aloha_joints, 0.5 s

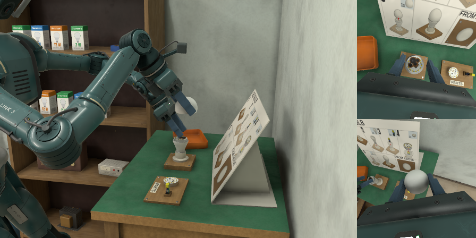R joints 65 40 -39 105 -127 95 32, 572 -217 308, 61 11 -78, 18 -98 0, 56. L joints 80 36 -92 90 -124 54 46, 613 121 130, 57 -19 -80, -33 -94 0, 55. Torso joints 412. Base. Camera 418 -1124 544, 14 95 -28, 99 -15 0
[1.394, 0.624, -1.603, 1.574, -2.167, 0.945, 0.803, 0.50, 1.132, 0.703, -0.687, 1.829, -2.219, 1.660, 0.565, 0.51, 0.412, 0.000, 0.000, 0.000]

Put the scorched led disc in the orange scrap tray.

[1.359, 0.620, -1.612, 1.556, -2.199, 0.914, 0.810, 0.50, 1.132, 0.703, -0.687, 1.829, -2.219, 1.660, 0.565, 0.42, 0.412, 0.000, 0.000, 0.000]
